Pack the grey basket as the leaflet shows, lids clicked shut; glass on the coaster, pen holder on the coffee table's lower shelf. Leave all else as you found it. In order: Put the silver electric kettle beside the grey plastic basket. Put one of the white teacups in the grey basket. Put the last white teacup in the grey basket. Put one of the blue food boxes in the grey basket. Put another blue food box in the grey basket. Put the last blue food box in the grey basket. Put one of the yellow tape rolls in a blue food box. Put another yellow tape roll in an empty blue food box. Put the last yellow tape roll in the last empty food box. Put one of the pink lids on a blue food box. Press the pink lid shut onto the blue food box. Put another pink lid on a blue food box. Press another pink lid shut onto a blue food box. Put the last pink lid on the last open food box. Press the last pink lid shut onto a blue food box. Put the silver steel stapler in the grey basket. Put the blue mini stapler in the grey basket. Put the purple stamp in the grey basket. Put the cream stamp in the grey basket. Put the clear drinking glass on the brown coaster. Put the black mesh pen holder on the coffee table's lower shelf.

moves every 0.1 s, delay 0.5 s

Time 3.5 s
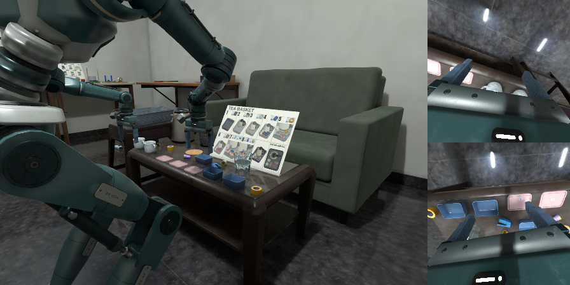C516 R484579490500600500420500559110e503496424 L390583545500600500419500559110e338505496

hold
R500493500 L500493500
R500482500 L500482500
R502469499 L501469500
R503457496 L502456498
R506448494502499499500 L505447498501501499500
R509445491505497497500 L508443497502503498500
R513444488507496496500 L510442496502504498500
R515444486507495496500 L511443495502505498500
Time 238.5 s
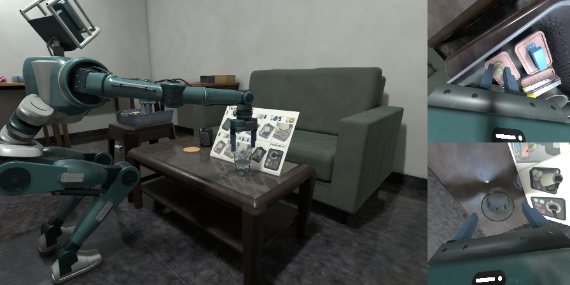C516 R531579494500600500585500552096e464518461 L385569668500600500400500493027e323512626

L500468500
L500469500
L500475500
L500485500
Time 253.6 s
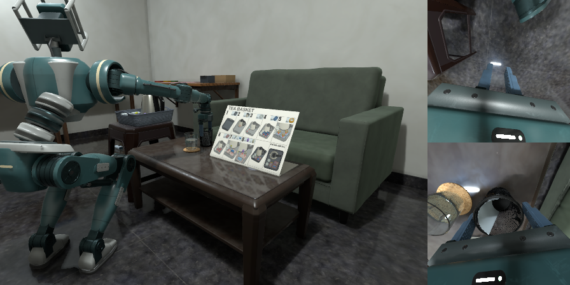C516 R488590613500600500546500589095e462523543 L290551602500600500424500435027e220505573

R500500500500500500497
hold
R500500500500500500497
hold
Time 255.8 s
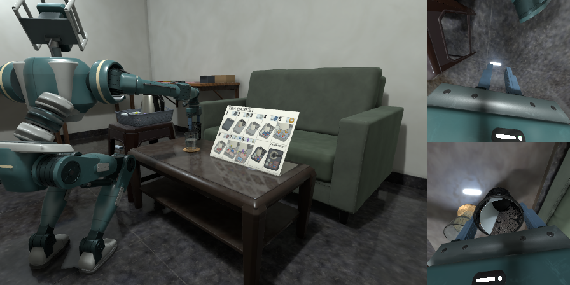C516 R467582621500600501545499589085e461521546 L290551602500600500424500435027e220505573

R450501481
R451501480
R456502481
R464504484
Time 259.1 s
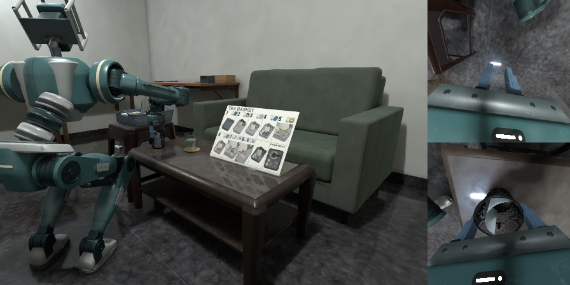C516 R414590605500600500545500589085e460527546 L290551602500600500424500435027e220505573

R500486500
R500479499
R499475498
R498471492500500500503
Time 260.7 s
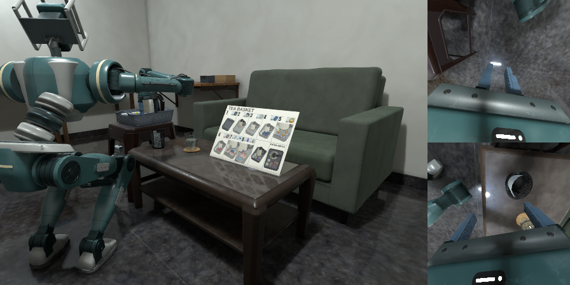C516 R408553586500600501546499589104e465514540 L290551602500600500424500435027e220505573

R500500500 B500501497
B501504487
B502508474
B503511460
B504515449
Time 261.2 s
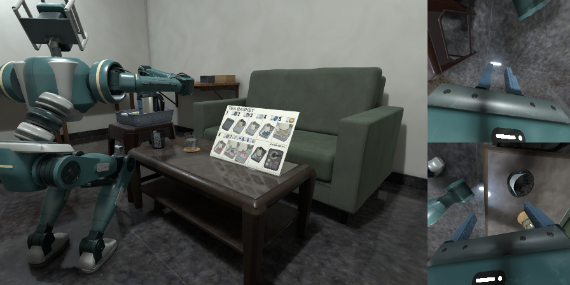C516 R408551585500600500546500589104e465513540 L290551602500600500424500435027e220505573

B505518440
B506520433
B507520428
B507520427
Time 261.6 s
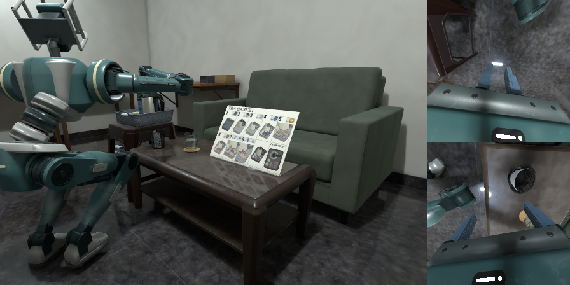C516 R410551581500600500551500586104e465513535 L293551605500600500420500439027e222505579

B507520429
B506519433
B505518439
B504515448
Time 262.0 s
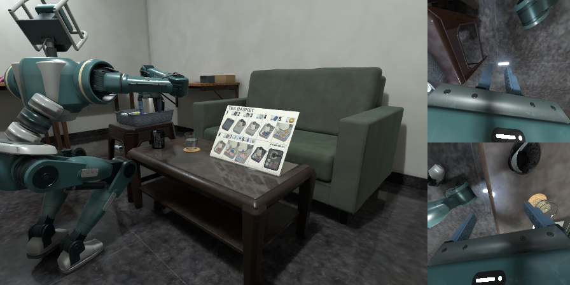C516 R416551570500600500566500575104e461513515 L306551615500600500410500456027e230505601

B503511460
B502508473
B501504487
hold
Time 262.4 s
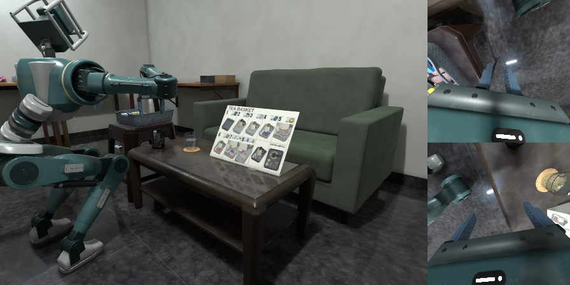C516 R420551555500600500581500559104e452513492 L322551624500600500403500476027e245505627

hold
hold
hold
hold
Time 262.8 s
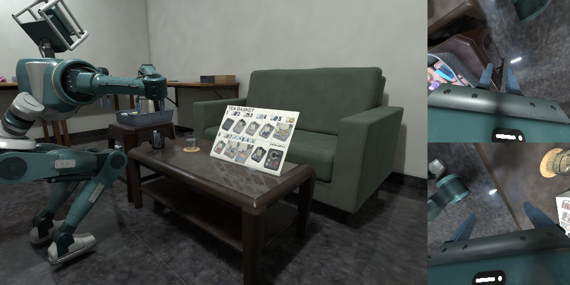C516 R421551548500600500587500549104e445513479 L331551626500600500401500487027e257505640

R498500501500500501500
R495501502501500503500
R490503504503500505500
R485503506504500507500
R479503509504501510500
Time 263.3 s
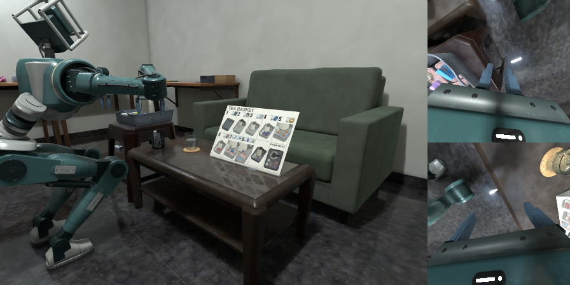C516 R421551548500600500587500550104e444513479 L331551626500600500401500487027e257505640

R474503511505502513500e500502500
R470501512506502516500e500502498
R466499513507503518500e499504499
R462496515507504521500e499505500
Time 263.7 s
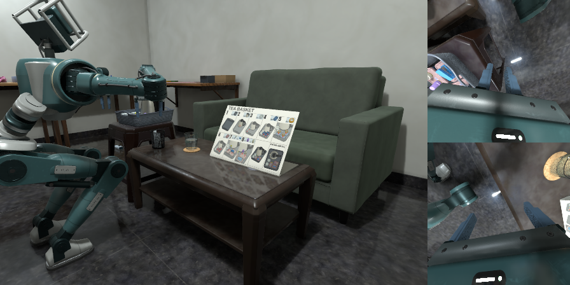C516 R417552549495600503587503550104e444514478 L331551626500600500401500487027e257505640

R459491516507506524500e499507498
R458487516506508526500e499508498
R458481518506510528500e499508497
R460475520505511530500e499508499
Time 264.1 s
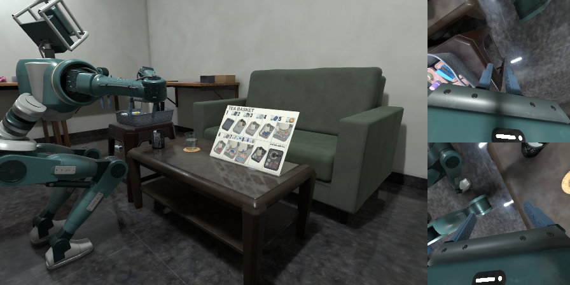C516 R405553554474596511586518548104e444515479 L331552626500600500401500487027e257505640

R464470521504513533500e498509499
R471466522502516534500e498510496
R480462524500518535500e498510495
R489461527498520536500e497511498
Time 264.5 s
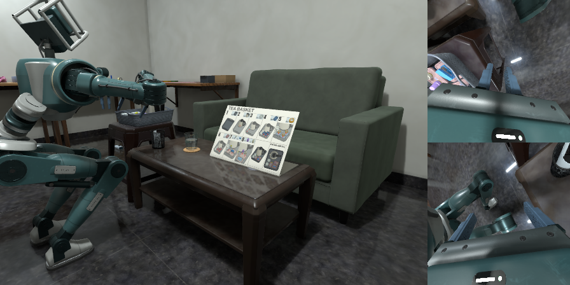C516 R387548561443579524579544542104e444518478 L331552626500600500401500487027e257505640

R499464528496522537500e497510496
R509469529494523537500e497510496
R519476530491524536500e497511497
R521486534489523537500e497517506
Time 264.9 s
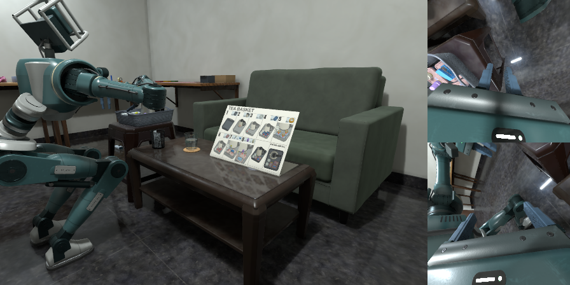C516 R373534571420543543557577530104e443522478 L331551626500600500401500487027e257505640

R523493536488522537500
R528498534487522536500
R533503529486522534500
R534512525485522533500
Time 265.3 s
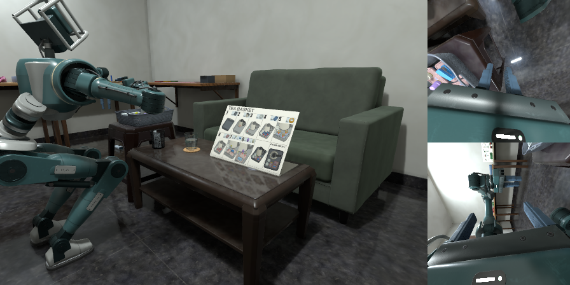C516 R374519583427503568513599510104e442526477 L331551626500600500401500487027e257505640

R533520521485522533500e495515512
R531528515484521531500e495514511
R528533510484520529500e494514510
R524537505484519527500
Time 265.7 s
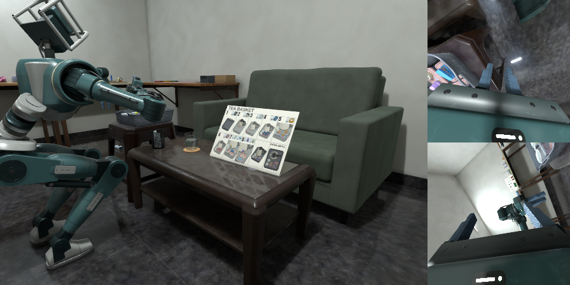C516 R385517598458485589459591495104e441534481 L331551626500600500401500487027e257505640

R520540500484519525500
R516542496484518523500
R512540492484517521500
R508538489485516518500
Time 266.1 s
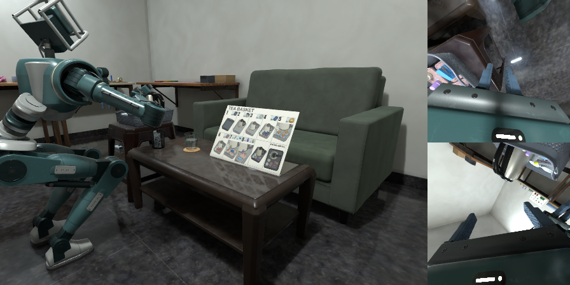C516 R399527606494497600420559497104e439540486 L331552626500600500401500487027e257505640

R505536487486514516500e495508506
R503532486487512514500
R501529486488511511500
R499525486489510510500
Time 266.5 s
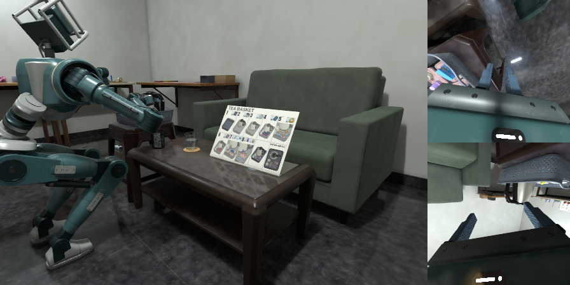C516 R408545606518523596404526512104e435547489 L331551626500600500401500487027e257505640

R498520487490508508500
R498516489492506506500
R498512491494505504500
R499508494496504503500
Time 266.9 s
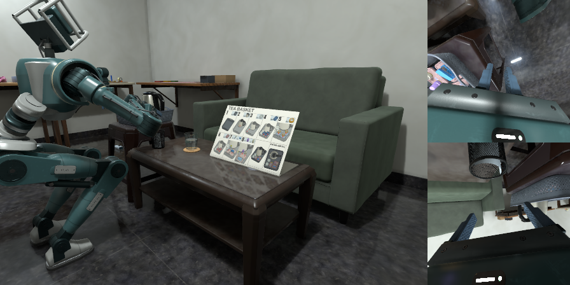C516 R409560600528548583404507528104e433551492 L331551626500600500401500487027e257505640

R499504497498502502500
hold
hold
R501501500501499499500
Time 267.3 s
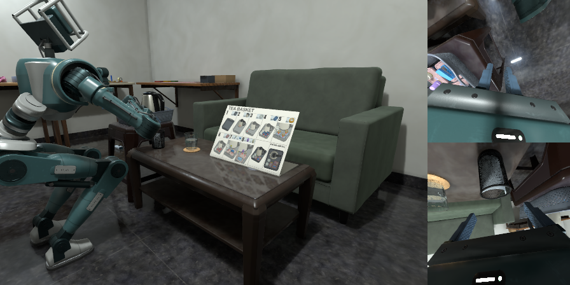C516 R409569594531562572408501539104e431554493 L331551626500600500401500487027e257505640

R502508500506497498500
R503516500512495496500
R505521500518493494500
R505523501521491493500
R504522504518491493500
